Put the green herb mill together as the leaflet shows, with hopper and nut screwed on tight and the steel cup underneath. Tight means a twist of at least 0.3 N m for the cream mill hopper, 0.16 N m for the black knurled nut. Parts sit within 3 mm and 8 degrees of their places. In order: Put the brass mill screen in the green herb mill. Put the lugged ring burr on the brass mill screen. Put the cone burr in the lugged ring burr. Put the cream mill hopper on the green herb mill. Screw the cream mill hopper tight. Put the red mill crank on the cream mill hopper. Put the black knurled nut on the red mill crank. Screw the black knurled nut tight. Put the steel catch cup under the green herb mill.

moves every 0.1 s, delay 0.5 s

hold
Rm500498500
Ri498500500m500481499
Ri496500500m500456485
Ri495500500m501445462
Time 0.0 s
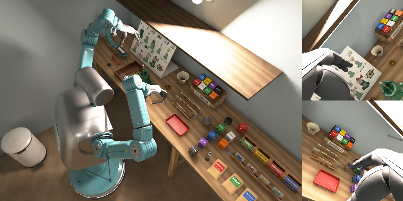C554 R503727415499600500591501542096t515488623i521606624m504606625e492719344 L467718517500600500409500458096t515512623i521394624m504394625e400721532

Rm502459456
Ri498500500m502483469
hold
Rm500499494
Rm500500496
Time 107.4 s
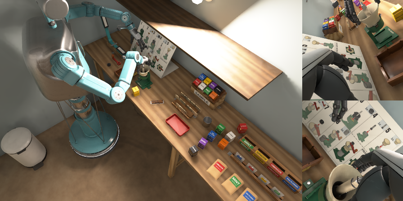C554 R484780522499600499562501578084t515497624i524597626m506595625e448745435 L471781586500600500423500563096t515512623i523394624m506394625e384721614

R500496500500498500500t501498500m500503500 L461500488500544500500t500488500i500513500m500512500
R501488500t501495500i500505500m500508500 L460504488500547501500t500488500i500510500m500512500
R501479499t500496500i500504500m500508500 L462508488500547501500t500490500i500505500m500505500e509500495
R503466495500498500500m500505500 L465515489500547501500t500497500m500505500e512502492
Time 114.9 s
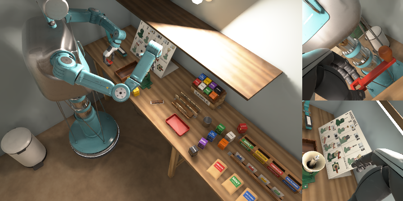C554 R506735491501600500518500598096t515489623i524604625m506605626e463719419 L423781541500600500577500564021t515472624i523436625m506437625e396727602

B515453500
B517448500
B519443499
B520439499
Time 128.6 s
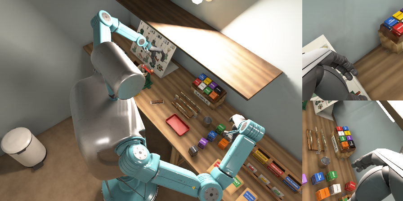C554 R598735375500600500518500598096t515489623i524604625m506605626e554720303 L514768527515596477414502450044t515483624i523424625m506424626e431680508

L459512548505481501500e471545481
L446513552505477502500e472542477
L428518552504474505500e472539473
L415520547503472507500e473535471
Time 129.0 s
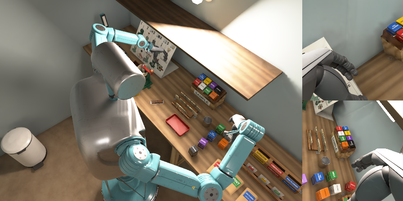C554 R598735375500600500518499598096t515489623i524604625m506605626e554719303 L516770535524595480417510446044t515483624i523424625m506423626e422701506

L405522538501471509500e475531469
L400523528500471509500e477525469
L400522517499472510500e479519470
L405520507499474510500e482516472
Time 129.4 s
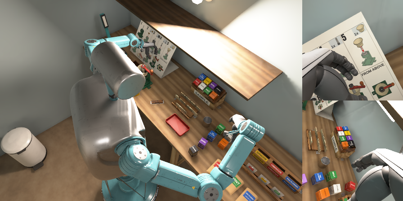C554 R598735375500600500518500598096t515489623i524604625m506605626e554719303 L493776556525597493437511423044t515483624i523424625m506423626e410719497

L415517500499477509500e486514475
L429513495498481508500e489510479
L447509493498486506500e492507485
L466505495499491504500e495504490
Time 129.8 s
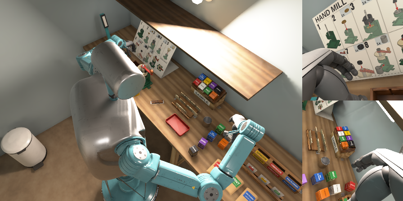C554 R598735375500600500518499598096t515489623i524604625m506605626e554719303 L451786569513599501474505404044t515483624i523424625m506423626e400730484

L483502498500496503500
hold
L501500500500500500500
hold
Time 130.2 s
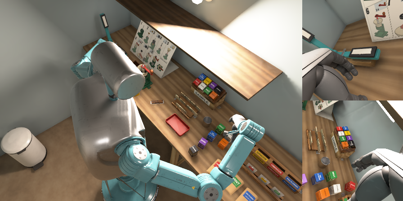C554 R598735374500600500518500598096t515489623i524604625m506605626e554720303 L419792567502600500502500400044t515483624i523424625m506423626e394735475

hold
hold
hold
L501500501
hold
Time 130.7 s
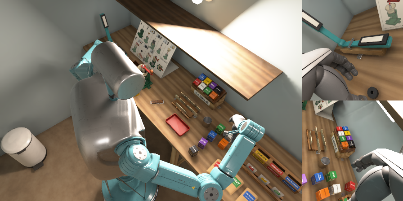C554 R598735374500600500518500598096t515489623i524604625m506605626e554720303 L414793567500600500506500400044t515483624i523424625m506423626e394735473

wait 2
L500504501
L499509501
L497518503
L496526504
L496532504
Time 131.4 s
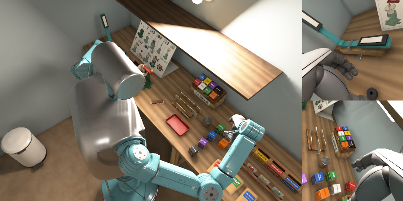C554 R598735374500600500518500598096t515489623i524604625m506605626e554720303 L414793567500600500506500400044t515483624i523424625m506423626e394735474

L497533503
L498530502
L499524502
L499515501
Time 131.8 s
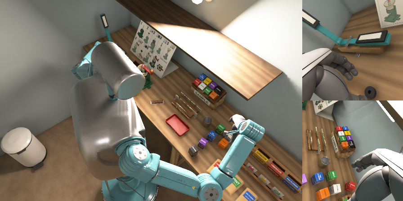C554 R598735374500600500518500598096t515489623i524604625m506605626e554720303 L413800568500600500506500400044t515483624i523424625m506423626e397737475

L500508500
L500503500
hold
hold
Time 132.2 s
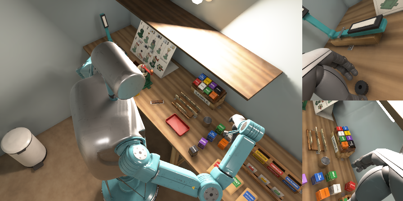C554 R598735375500600500518500598096t515489623i524604625m506605626e554720303 L412812569500600500506500400044t515483624i523424625m506423626e403741477

Lt500496500i500502500m500503500
Lt500493500i500505500m500505500
Lm500505500
Lt500495500i500504500m500505500
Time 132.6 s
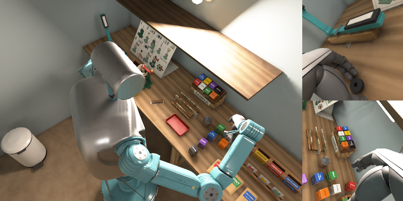C554 R598735375500600500518500598096t515489623i524604625m506605626e554720303 L412814569500600500506500400044t515483624i523424625m506424626e404741478

Lt500496500i500505500m500505500
Lt500496500m500505500
Lt500496500i500505500m500506500
Lt500495500i500505500m500506500
Lt500500499i500505500m500501500
Lt500496499i500501500m500502499
